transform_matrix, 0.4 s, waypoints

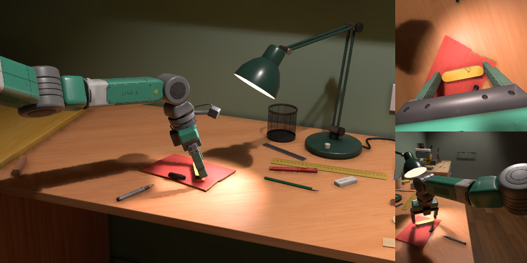R 628 -253 37, 14 -32 -94, -90 -43 1, 97. Base. Camera -853 -765 765, 87 31 -38, 34 -94 1
matrix: 0.406 -0.903 0.140 0.628 -0.846 -0.430 -0.316 -0.253 0.345 0.010 -0.938 0.037; gripper: 0.097
base: 0.000 0.000 0.000

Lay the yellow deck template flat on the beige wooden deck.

matrix: 0.406 -0.903 0.142 0.628 -0.846 -0.430 -0.315 -0.253 0.345 0.008 -0.939 0.031; gripper: 0.095
